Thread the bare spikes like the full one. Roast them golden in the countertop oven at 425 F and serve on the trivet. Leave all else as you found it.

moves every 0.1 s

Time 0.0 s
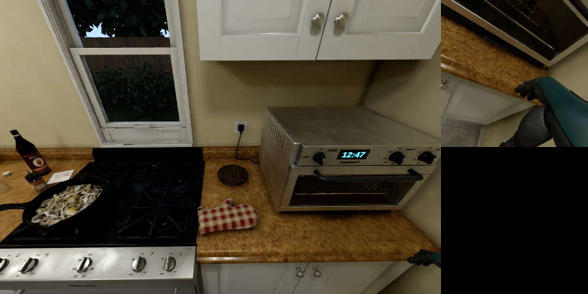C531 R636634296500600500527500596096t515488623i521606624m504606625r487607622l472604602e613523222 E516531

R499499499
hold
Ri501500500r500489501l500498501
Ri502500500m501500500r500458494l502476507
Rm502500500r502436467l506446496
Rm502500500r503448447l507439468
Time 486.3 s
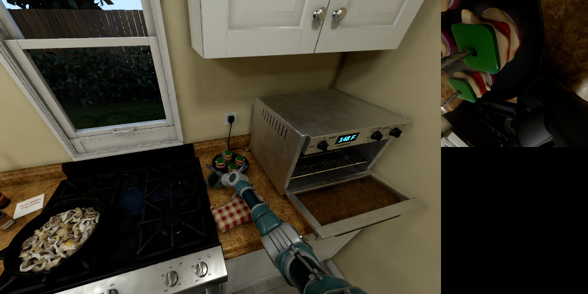C537 R484663407421496561505599513026t516494625i520527582m506542599r489542596l475546594e541622295 E486537

Ri500503508m500501505r500502505
Ri499503508m499501505r499503505l498501503
R499498498500501499500i498501505m499501505r500501504l498501503
Ri497497501m500501505r500501504
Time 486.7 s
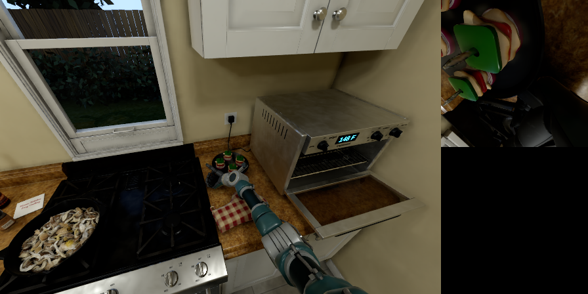C537 R484662407421496561504599513029t516494625i520532593m505543606r489545602l473548598e541622295 E486537

R500499498498501499500i497494498m500501505r500500503l498501503
R501499495495501500500i497494498m500502505r500501504
R503500492492502500500i498494498m499502505r500502504l498501503
R506501491491503497500i499494498m500502505r500502504l498502503
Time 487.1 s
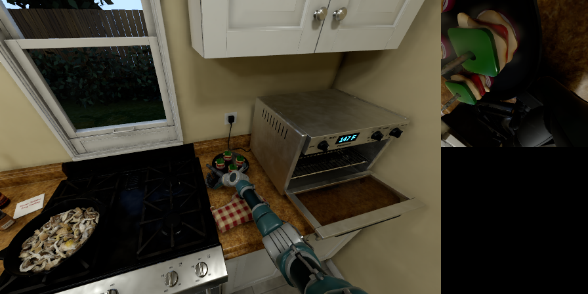C537 R485663406421498562503600508028t516494625i517528595m505544612r489545607l471550601e542622294 E486537

R507501492491503494500i502494498m500503505r500503504
R505501493492502491500i502496500m500505505r500503504l498502502
R503500495492502490500i502499503m501507506r500503504l498503502
R502500496492502490500i502504507m501509507r499503504
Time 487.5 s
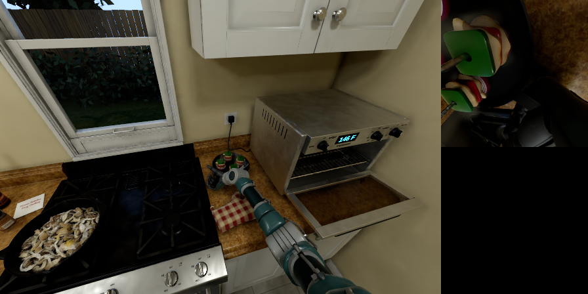C537 R487664404423512563513599497028t516494625i519526597m505547618r489549612l469552604e544621296 E486537

R503501497492502490500i501507509m501511507r499503504l499502502
R503501496492501490500
R503502496492501490500t499500500i499503505m498504504r500503503l503501502
R503503496492501490500r500503503
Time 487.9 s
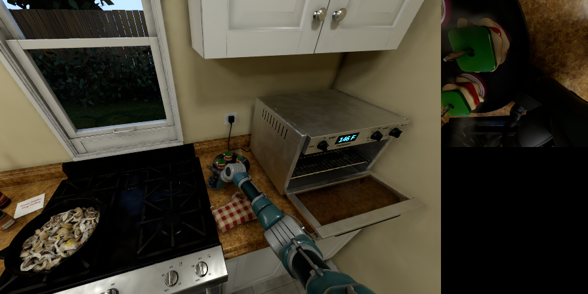C537 R488665404426526562523597488034t516494625i520532606m506553623r488552616l467555606e544618299 E486537

R502504496492501492500i499499502m498502503r500503503l504499501
R502502495492501492500i499498501m497504503r500503503l503501501
R503502495492500492500i499498501m497507503l502503502
R504501495492500491500i499499502m498509502l501506502
